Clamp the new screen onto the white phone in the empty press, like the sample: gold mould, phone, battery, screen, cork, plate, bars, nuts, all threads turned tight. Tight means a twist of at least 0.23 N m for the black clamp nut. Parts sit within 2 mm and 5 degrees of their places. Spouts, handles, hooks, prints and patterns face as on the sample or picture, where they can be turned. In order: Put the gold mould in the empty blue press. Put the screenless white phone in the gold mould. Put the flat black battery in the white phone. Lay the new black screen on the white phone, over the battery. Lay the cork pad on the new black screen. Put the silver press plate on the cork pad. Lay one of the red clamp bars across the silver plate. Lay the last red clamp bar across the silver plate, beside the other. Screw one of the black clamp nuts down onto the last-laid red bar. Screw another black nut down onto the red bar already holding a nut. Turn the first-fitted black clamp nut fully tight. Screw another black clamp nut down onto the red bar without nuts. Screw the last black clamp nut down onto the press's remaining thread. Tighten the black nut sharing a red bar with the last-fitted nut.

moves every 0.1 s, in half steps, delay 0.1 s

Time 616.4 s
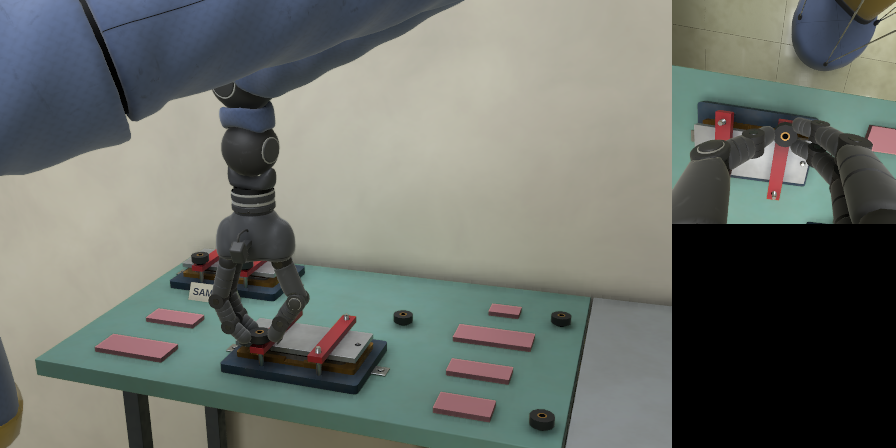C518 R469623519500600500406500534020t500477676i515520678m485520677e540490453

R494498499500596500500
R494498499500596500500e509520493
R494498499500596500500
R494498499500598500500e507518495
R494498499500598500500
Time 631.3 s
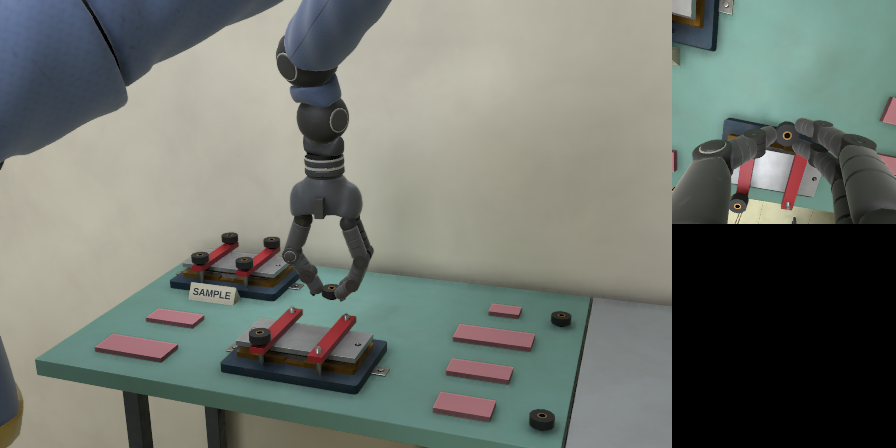C518 R491619550501600501599499488022t500479676i515523678m485523678e525471465

R449494484498438502500
R461498488498450502500
R471504491500462500500
R479506494500472500500
R484508496500480500500
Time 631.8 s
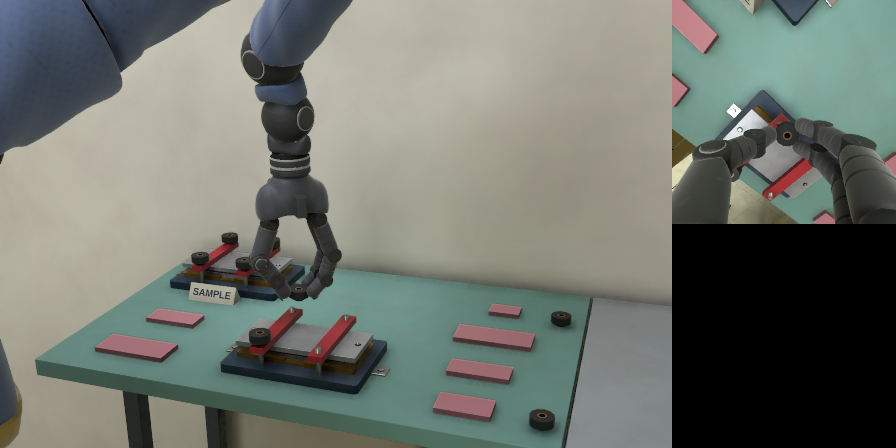C518 R480618547501600500592499540022t500479676i515523678m485523678e520465469

R490506497500484502500
R494506499500488502500
R496504500500492500500
hold
R496498500500498500500
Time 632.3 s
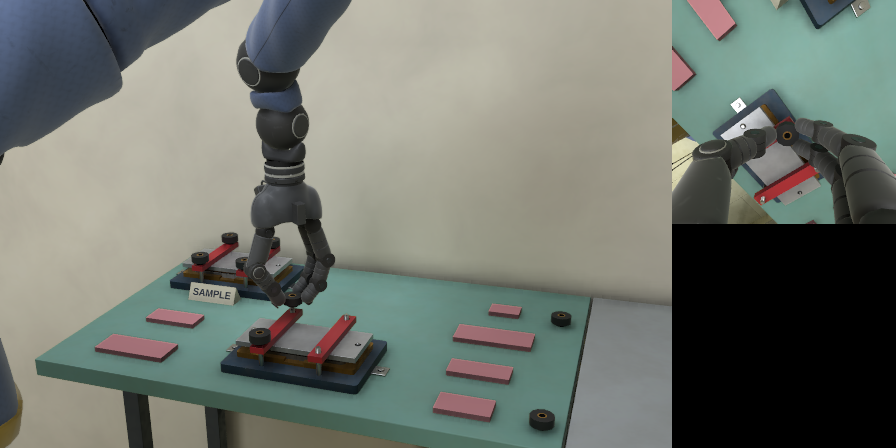C518 R478621546500600500586500552022t500479676i515523678m485523678e519466470

hold
hold
hold
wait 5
R496498502500500498500
R496500502
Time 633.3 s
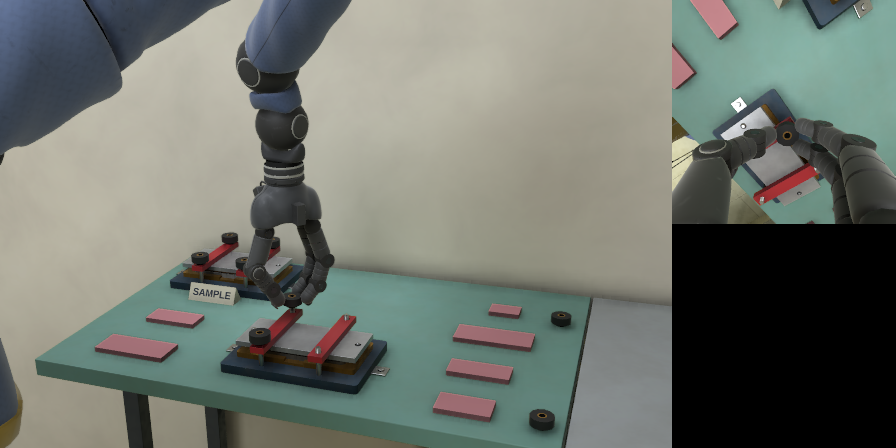C518 R477621546500600500585500553022t500479676i515523678m485523678e519466470

R496502502
R498504500
R498504500
R498502500
hold
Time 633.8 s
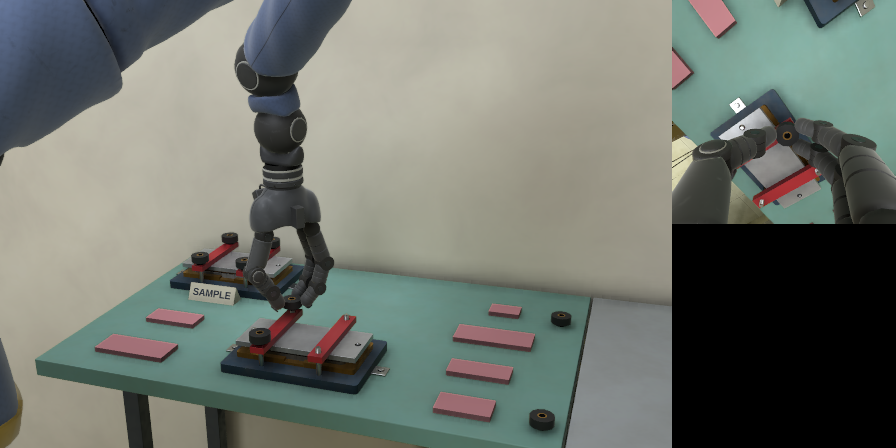C518 R477622546501600500585499553022t500479676i515523678m485523678e518466471

hold
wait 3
R496500502500522500500m500491497e504508502
R496500502500546500500
R496500504500572500500
R496500504500592500500
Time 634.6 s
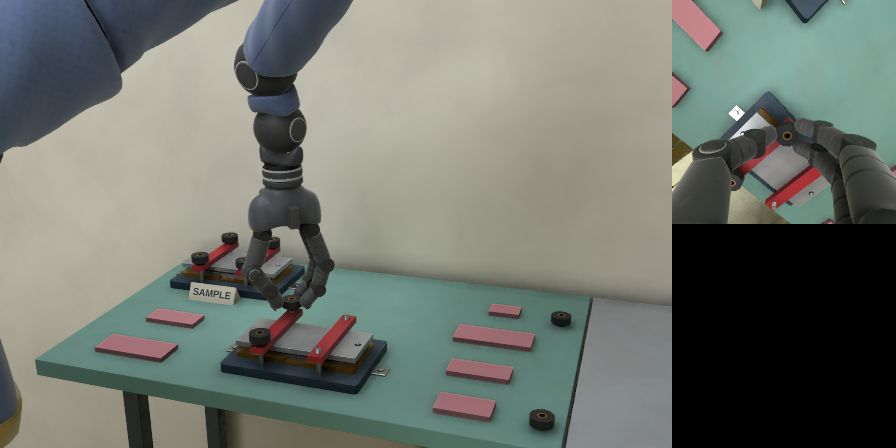C518 R477622546501600500594499533022t500479676i515523678m485523678e519467471

R496500504502602500500
R498500504502604500500e525540491
R498500504500604500500
R498500504500604500500
R498502504500604500500e521540494
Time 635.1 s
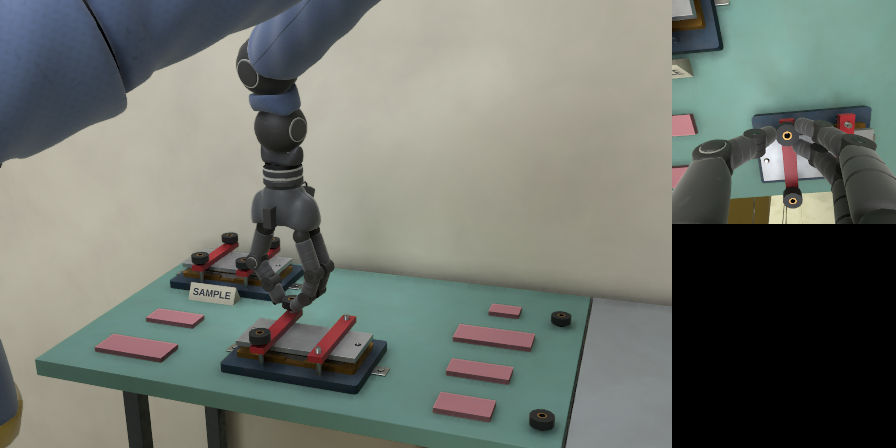C518 R477622547500600500583500445022t500479676i515523678m485523678e525477469

R498500504500604500500
R500500502500602500500
R500502502502602500500
R500500502502604498500e517536494
R498500500500602498500
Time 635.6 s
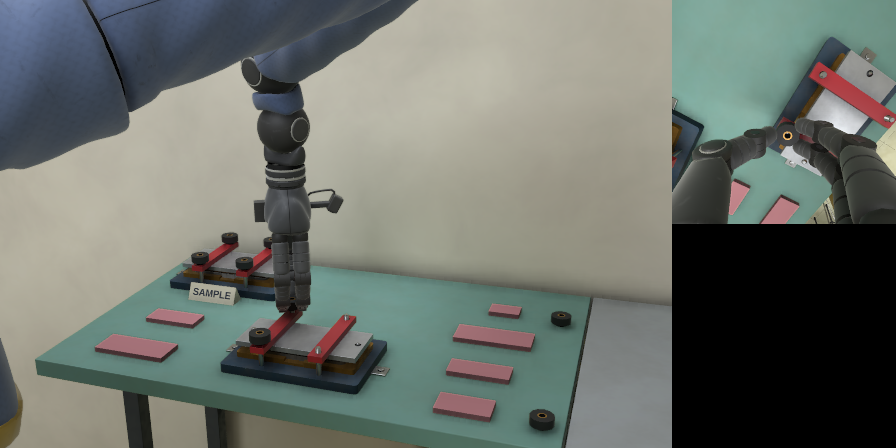C518 R478622548500600500513500401021t500479676i515523677m485523678e531486466

R498502500500604500500
R498502500500604500500e515538494
R498500498500602500500
R498500498502600500500
R496502498502598500500e513534491
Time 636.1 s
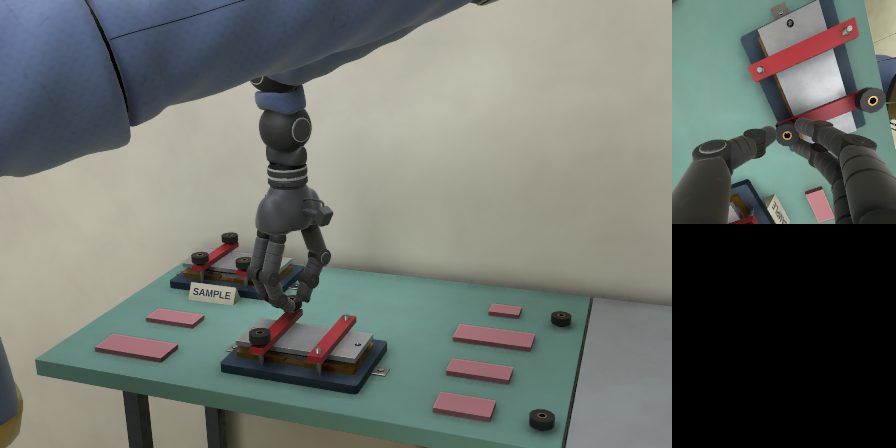C518 R479622547500600500421500438021t500479676i515523677m485523677e534494465

R496502498500598500500
R496502498500598500500
R496500498500598498500e508532497
R494502497500598500500
R494502499500598500500e506526497
